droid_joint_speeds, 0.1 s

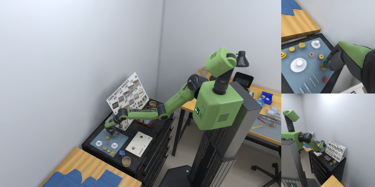R joints 26 12 75 -69 19, 617 -285 938, -5 1 -100, 93 -36 -5, 0, tips 15 36 124, 17 54 126, 6 44 64, -10 42 56. Torso joints 856. Base. Camera 647 679 2147, -19 -73 -66, -97 24 2

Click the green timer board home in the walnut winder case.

[-0.66, 0.03, 0.95, -0.35, 0.22, 1.00, 0.000, 0.000, 0.000, 0.000, 0.000, 0.000, 0.000, 0.000, 0.000, 0.000, 0.000, 0.000, 0.000, 0.000, 0.000, 0.00]
